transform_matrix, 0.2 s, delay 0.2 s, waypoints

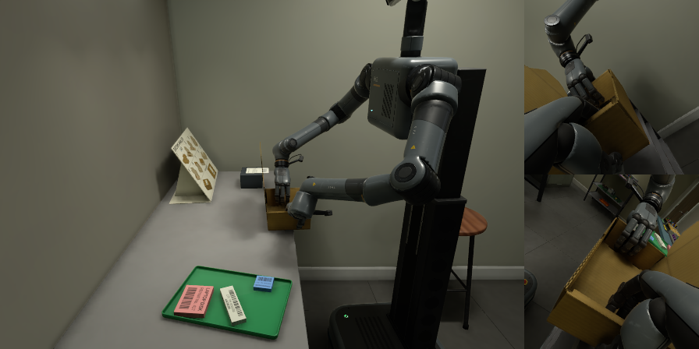R 434 -208 853, 0 0 -100, 13 99 0, 37, tips 17 20 123, 26 72 124, 6 77 124, -15 75 121. L 413 26 848, 1 -29 -96, -4 96 -29, 14, tips 18 -41 121, 26 -70 124, 6 -72 124, -15 -75 120. Base. Camera 594 1113 1462, -4 -94 -35, -100 5 -2
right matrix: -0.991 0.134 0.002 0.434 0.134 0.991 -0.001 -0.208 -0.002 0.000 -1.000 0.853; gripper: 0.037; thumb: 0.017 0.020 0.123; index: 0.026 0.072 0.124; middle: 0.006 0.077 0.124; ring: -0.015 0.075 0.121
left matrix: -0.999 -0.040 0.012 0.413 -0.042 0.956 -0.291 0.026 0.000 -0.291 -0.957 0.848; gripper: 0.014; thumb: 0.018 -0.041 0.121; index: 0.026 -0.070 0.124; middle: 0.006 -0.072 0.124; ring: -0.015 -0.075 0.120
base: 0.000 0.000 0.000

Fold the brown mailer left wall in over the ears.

right matrix: -0.988 0.151 0.018 0.432 0.152 0.985 0.086 -0.213 -0.004 0.088 -0.996 0.848; gripper: 0.026; thumb: 0.017 0.027 0.123; index: 0.026 0.065 0.124; middle: 0.006 0.071 0.124; ring: -0.015 0.073 0.121
left matrix: -0.999 -0.030 0.010 0.413 -0.032 0.936 -0.350 0.026 0.001 -0.350 -0.937 0.849; gripper: 0.001; thumb: 0.020 -0.061 0.113; index: 0.025 -0.054 0.119; middle: 0.006 -0.064 0.122; ring: -0.015 -0.070 0.119
